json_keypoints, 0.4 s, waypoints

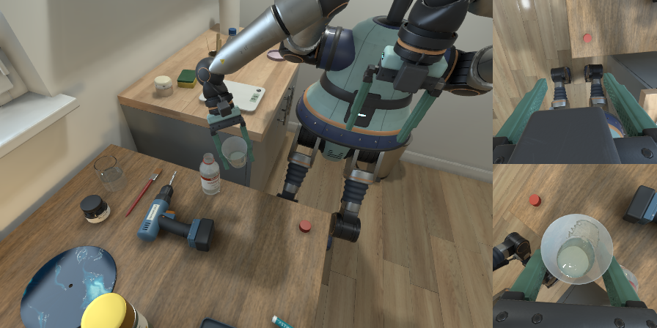R 407 -278 173, 27 44 -86, 53 -81 -25, 58. L 411 -8 368, 0 0 -100, 0 -100 0, 80. Camera 840 -119 650, -65 -21 -73, -34 94 4
{"right": {"points": [375.4, -330.2, 275.7, 386.7, -246.4, 182.1, 428.1, -309.5, 162.9]}, "left": {"points": [410.9, -7.9, 487.7, 411.0, -57.9, 367.8, 410.8, 42.1, 367.7]}}

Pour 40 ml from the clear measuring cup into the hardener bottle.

{"right": {"points": [420.7, -310.2, 254.0, 436.4, -221.4, 166.0, 491.2, -273.6, 156.3]}, "left": {"points": [410.9, -7.8, 487.7, 411.0, -57.9, 367.8, 410.8, 42.1, 367.7]}}
